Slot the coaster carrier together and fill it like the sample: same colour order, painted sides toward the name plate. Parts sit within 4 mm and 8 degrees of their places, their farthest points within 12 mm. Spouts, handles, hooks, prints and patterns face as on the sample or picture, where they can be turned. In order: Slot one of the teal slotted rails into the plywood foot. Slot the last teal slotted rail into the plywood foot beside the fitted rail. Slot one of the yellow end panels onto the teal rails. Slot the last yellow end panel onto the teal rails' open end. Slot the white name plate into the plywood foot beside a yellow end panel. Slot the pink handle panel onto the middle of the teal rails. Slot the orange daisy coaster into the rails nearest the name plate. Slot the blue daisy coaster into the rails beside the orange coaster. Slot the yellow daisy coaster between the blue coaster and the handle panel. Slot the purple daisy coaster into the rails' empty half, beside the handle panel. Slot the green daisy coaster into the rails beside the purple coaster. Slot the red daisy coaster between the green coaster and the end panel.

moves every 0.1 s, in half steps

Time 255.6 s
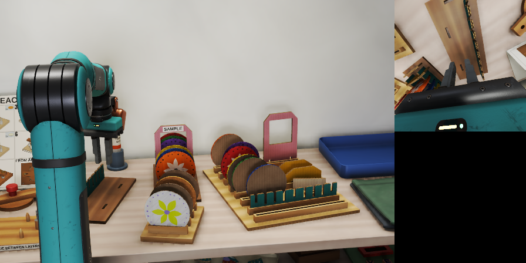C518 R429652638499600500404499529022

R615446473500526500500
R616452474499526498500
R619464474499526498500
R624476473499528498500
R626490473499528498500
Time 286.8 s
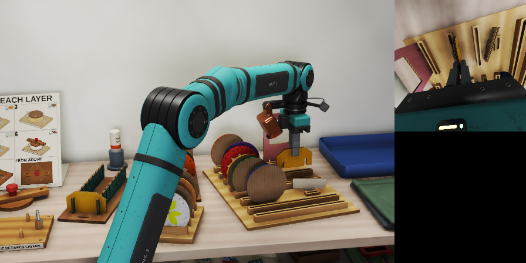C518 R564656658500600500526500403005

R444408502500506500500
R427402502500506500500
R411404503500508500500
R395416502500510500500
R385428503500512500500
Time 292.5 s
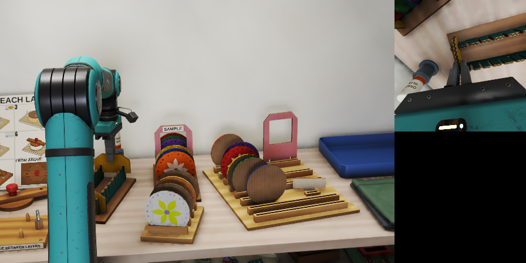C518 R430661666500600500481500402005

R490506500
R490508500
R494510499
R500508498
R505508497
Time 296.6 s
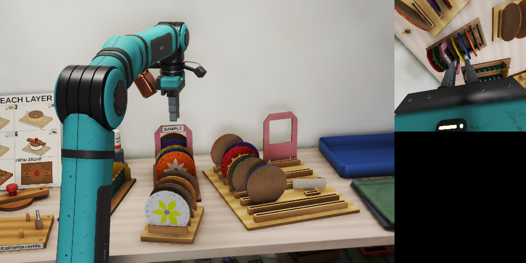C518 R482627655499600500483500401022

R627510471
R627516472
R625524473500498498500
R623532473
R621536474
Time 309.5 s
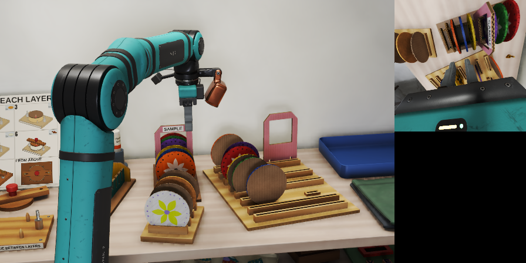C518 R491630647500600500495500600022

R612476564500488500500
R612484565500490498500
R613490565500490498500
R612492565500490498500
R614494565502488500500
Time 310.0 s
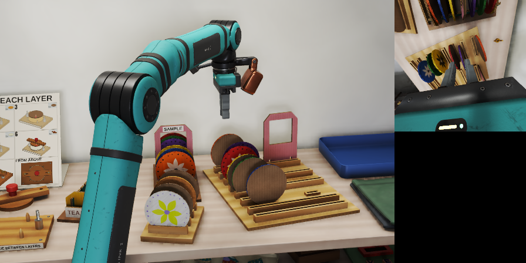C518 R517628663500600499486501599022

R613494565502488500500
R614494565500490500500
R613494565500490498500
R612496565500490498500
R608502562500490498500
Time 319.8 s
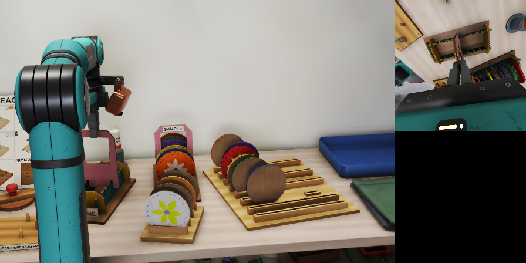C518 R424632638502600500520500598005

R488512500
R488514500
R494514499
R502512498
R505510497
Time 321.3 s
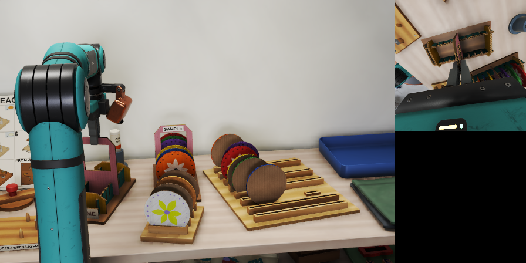C518 R424637638500600500520500598005

R500524498
R500526498
R500530500
R500530500
hold
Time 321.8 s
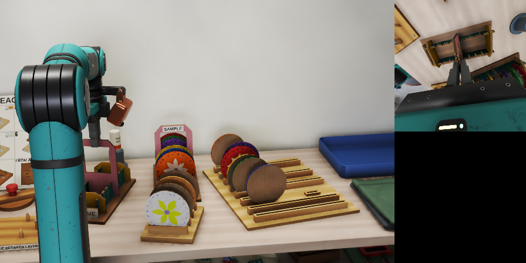C518 R424639638500600500520500598005

hold
R500510498
R500500498500500498510
R500498498500500500509
hold
hold
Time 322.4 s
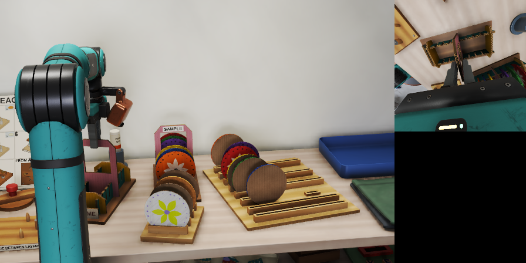C518 R424639638500600500520500598014

R500490498
R500476498
R500456498
R502438498
R506432501
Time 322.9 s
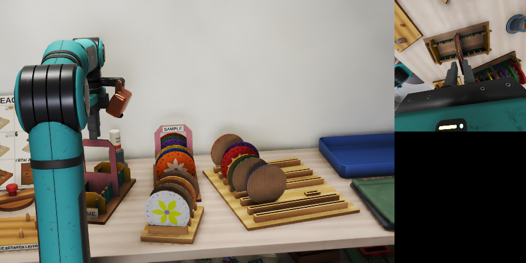C518 R424631638500600500520500598014

R527450511500496500500
R551472522500492500500
R582492535500486500500
R606496546500482500508
R619498552500480500500
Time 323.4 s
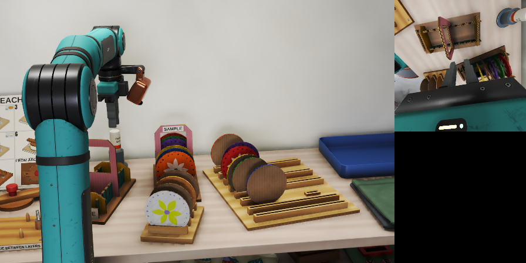C518 R440626646500600500511500599022

R624498555500480498500
R623498553500480498500
R621498553500480498500
R622498553500480500500
R622498555502480500500
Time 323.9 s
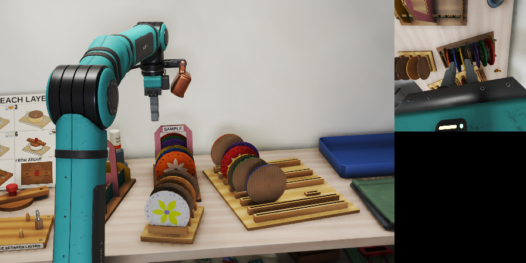C518 R468627658499600500495500600022

R622498552502480498500
R621500552500480498500
R619502552500480498500
R618508552500480500500
R612526549500480500500
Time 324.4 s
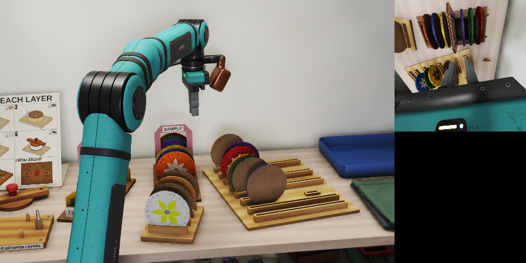C518 R495628671499600500479500598022

R603548545500482498500
R597566543500484498500
R591572540502486499500
R574560532502488501500
R552544522501490498500
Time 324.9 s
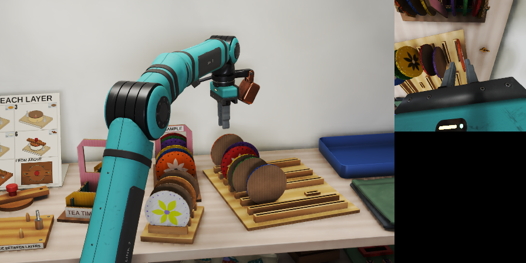C518 R516642680499600500467500595022

R526522511501494498500
hold
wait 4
R499496497
hold
R497494497
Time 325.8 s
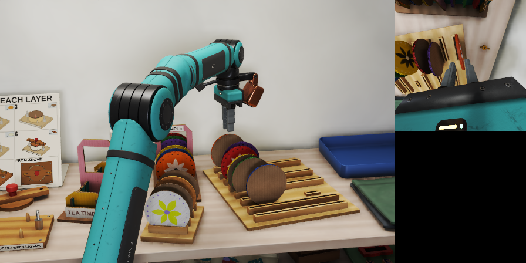C518 R518644681500600500466500594022

hold
hold
hold
R498508499
R498520499
R498536499
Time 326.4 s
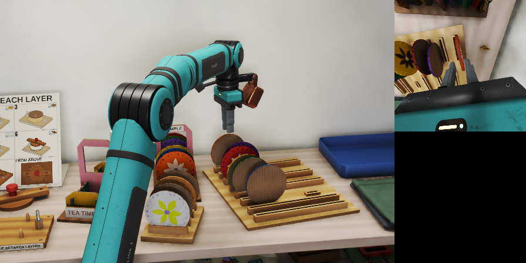C518 R518646681500600500466500594022

R496542499
R497536497
R499522497
R499508497
R498502499500500500478
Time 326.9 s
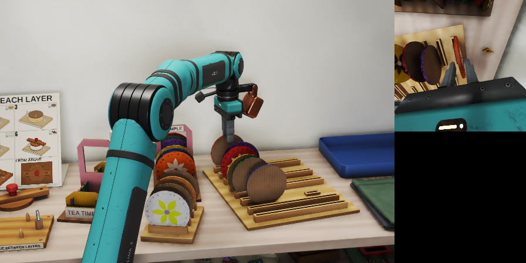C518 R518653681500600500466500594022

hold
hold
R499496497
R499492497
R499476497
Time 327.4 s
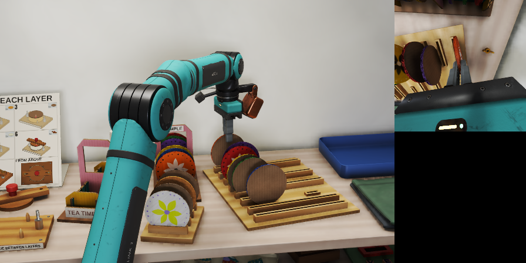C518 R518653681500600500466500594005

R499456497
R497432497
R493414495500498500500
R488400491500494500500
R483392487500488500500
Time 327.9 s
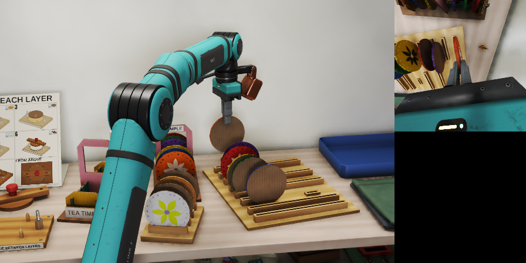C518 R517637681500600500464500593005

R478382485500484500500
R474374483500482500500
R473370482500482500500
R472372480500480500500
R462390474500470500500
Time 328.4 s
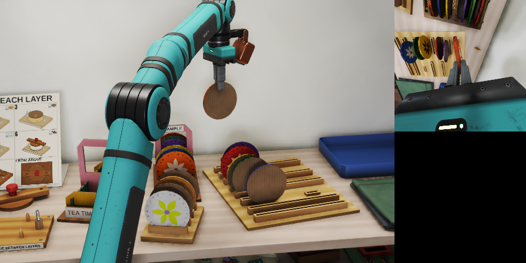C518 R511609677500600500450500587005

R445414463500458500500
R422448448497442501500
R402474435500428500500
R390494429500420500500
R389500425500416500500
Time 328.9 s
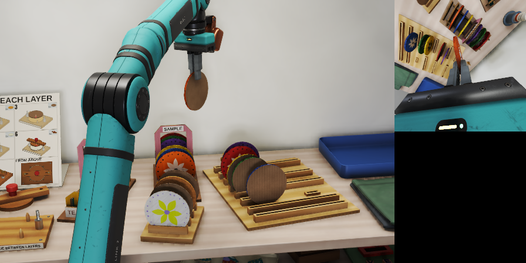C518 R495600666500600500418500557005

R388502427500416500500
R388502427500414500500
R387500426501416502500
R386500424500416502500
R388500426500416502500
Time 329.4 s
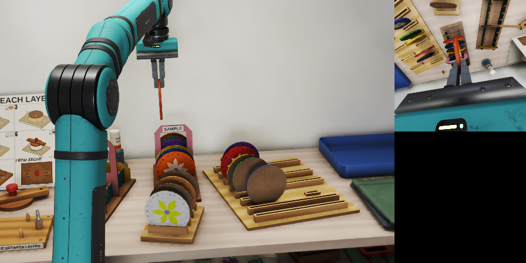C518 R467602648501600500401501487005

R388500425500414500500
R388500427500414500500
R387500428499416502500
R389500426499416502500
R390504427499418502500
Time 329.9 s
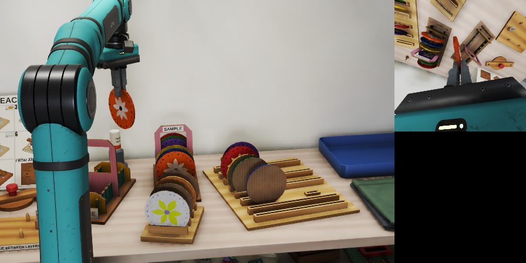C518 R442602632501600500430501428005

R400522435499426501500
R415546444498436501500
R435578457498450501500
R451600467498462501500
R460614474501470502500
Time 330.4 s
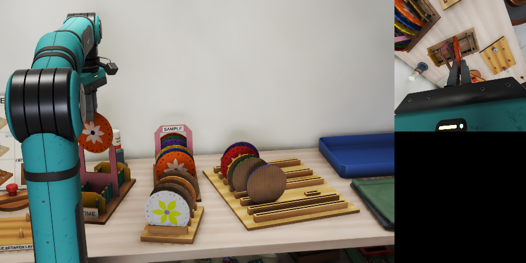C518 R426615622501600500465500406005

R466614477501474502500
R472594478501478502500
R479566483500484500500
R487536491
hold
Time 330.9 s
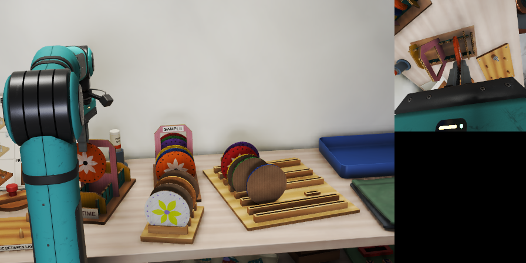C518 R420635618500600500480500402005

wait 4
R502498500
hold
hold
R502498498
hold
hold
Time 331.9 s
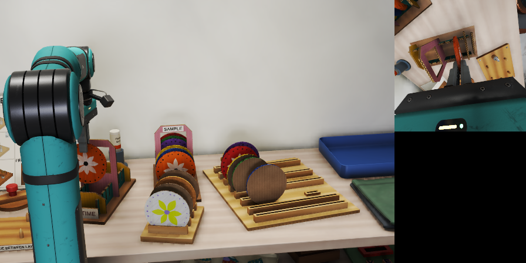C518 R421635618500600500480500402005

R500516498
R500534498
R502552498
R502558498
R502548498
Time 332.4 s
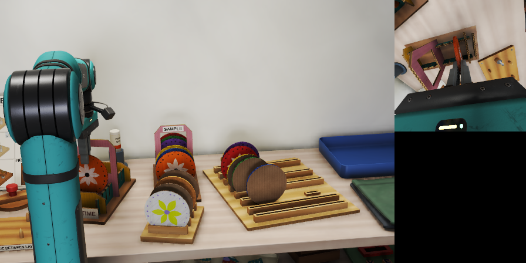C518 R421645618500600500480500402005

R500534498
hold
R500504498
hold
hold
R502512498
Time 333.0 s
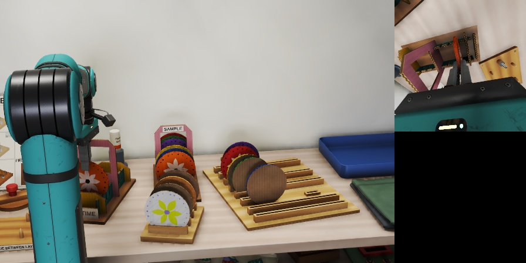C518 R421648618500600500480500402005

R502526498
R500530498
R500520498
R500508498
R502502498498500500510
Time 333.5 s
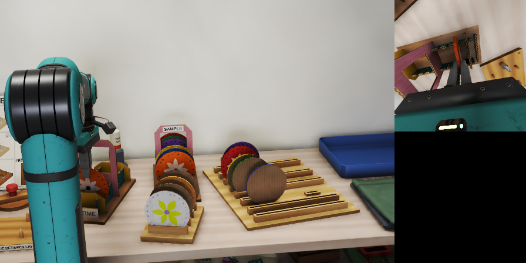C518 R421653618500600500480500402005

R500500498498500500509
hold
R500498498
R502494498
R502478498
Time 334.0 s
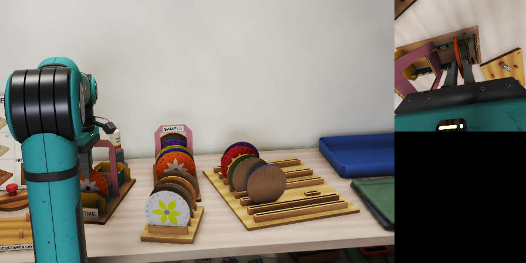C518 R421653618500600499480499402014

R500456498
R500434498
R504426499502502500500
R524444499502516500500
R551468498500532500508
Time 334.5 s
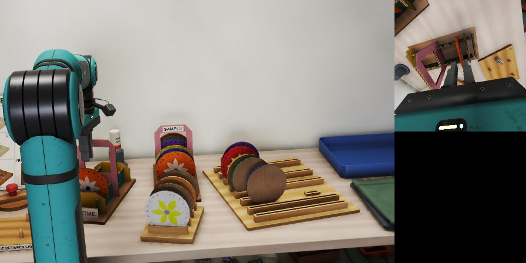C518 R423640618500600500475500403014

R586490498500554500500
R614496498500572500500
R630498496500584500500
R634498496500586500500
R636500497502586499500
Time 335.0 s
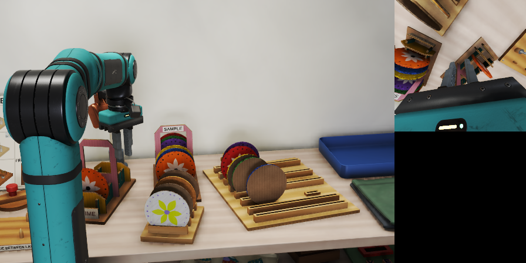C518 R449640618499600499426499433022

R636500497501586499500
R636500495500588497500
R635498496499588497500
R636498496499588497500
R635498496501588498500
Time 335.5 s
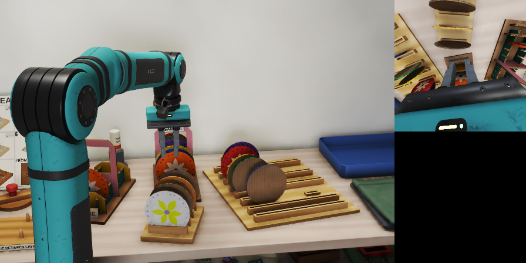C518 R479640617499600500400499495022

R635500496500586498500
R636500497500586498500
R635500497500586498500
R635500497499588496500
R634498496498588496500
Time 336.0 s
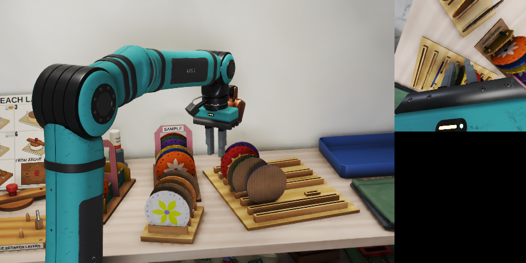C518 R507640617499600500416499554022

R633500496499588498500
R631506496500584497500
R623514497500580497500
R600518498499564497500
R572518499501546498500
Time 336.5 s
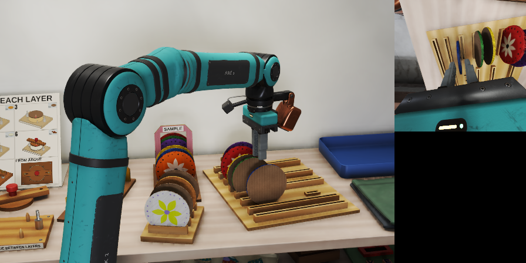C518 R537643617499600500467500595022

R537512497501526498500
R513504498
hold
hold
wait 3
R496496499
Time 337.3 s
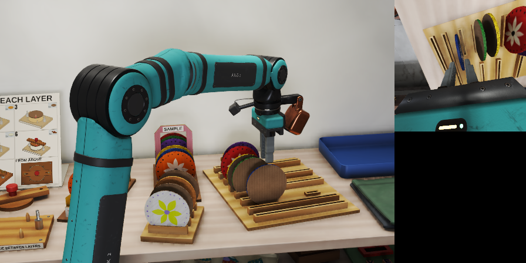C518 R540645617500600500475500597022

hold
hold
hold
R499508498
R499522498
R499536498
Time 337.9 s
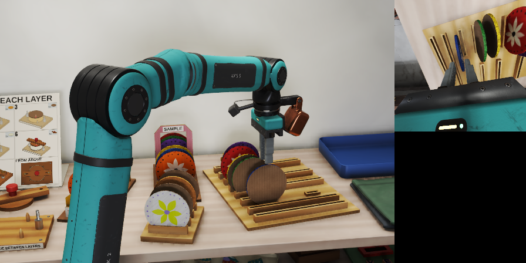C518 R540646617500600500475500597022

R498542499
R498536499
R498522499
R499510498
R499502498500500500478
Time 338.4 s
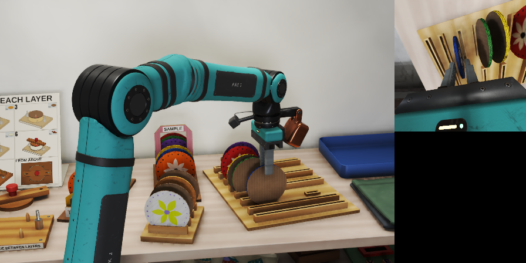C518 R540654617500600500475500597022

R499498498
hold
hold
R499492498
R499478498
R499458498
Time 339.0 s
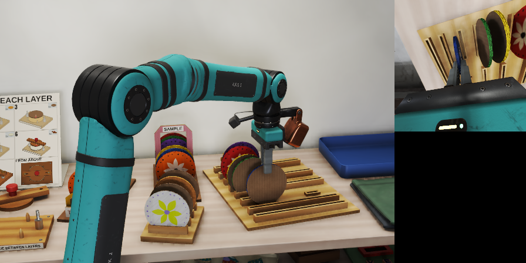C518 R540653617500600500475500597005

R499438498
R496428499
R486426498500492500500
R473426501500484500500
R454414500500472500500
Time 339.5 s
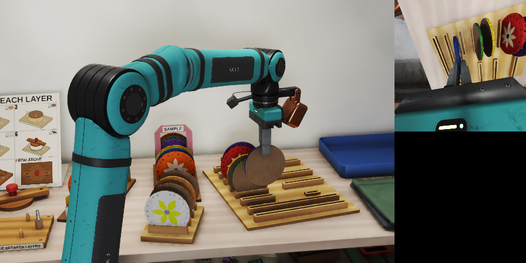C518 R538638617500600500471500596005

R441400503500464500500
R425400501500454500500
R416412503500446500500
R398436506499434502500
R384456507499424502500
